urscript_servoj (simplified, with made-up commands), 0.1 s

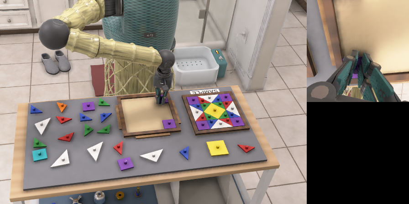R joints 108 28 66 130 92 68 -60, 497 11 887, 0 0 -100, -37 -93 0, 12. Torso joints 615. Base. Camera 1800 -341 2124, -71 17 -68, 18 98 6
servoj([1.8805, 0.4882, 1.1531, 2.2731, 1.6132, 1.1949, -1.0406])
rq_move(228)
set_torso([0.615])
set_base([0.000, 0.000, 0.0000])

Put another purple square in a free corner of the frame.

servoj([1.8804, 0.4894, 1.1528, 2.2735, 1.6128, 1.1946, -1.0413])
rq_move(205)
set_base([0.000, 0.000, 0.0001])
